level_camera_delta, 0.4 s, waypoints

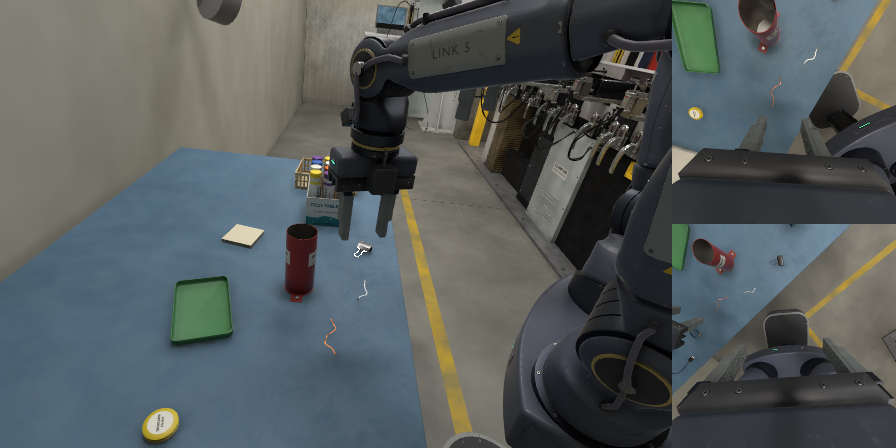R 252 121 648, 0 100 0, 63 0 77, 110. L 66 278 478, 0 100 0, 96 0 28, 49. Camera 504, 5 50 87, 100 -9 0

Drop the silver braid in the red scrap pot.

R500501500500500500500 L522634587501557500491
